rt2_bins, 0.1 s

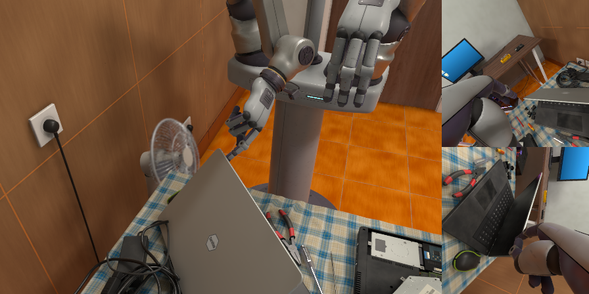R 454 -48 204, 28 -72 -63, 89 44 -10, 0, tips 36 86 104, 29 123 133, 6 28 83, -11 24 77. L 503 202 427, 0 0 -100, -100 -4 0, 106, tips 17 12 136, 28 -115 137, 6 -116 138, -18 -116 134. Camera 1082 288 703, -70 -39 -60, -48 88 -2

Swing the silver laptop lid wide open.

0 138 121 135 138 127 119 255 128 128 128 128 128 128 128 128 128 128 128 128 128 128 128 128 128 128 0 128 128 128 128 128 128 128 128 128 128 128 128
